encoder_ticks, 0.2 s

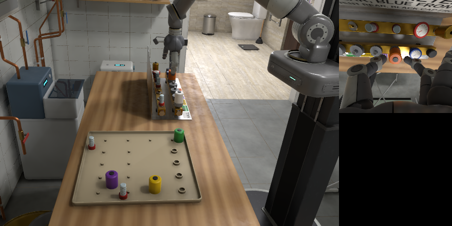R joints 24 55 -42 92 29 57 3, 421 -483 130, -1 -3 -100, -18 -98 3, 46, tips 0 -36 175, 30 125 157, 0 33 178, -30 119 162. Torso joints 891. Base. Camera 891 944 677, -28 -84 -47, -96 28 6
2319,2674,1575,3098,2376,2697,2078,46,0,-36,175,30,125,157,0,33,178,-30,119,162,891,0,0,2048

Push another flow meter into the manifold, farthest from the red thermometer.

2311,2653,1562,3101,2353,2719,2080,38,0,-33,175,30,124,157,0,28,177,-30,124,158,891,0,0,2048
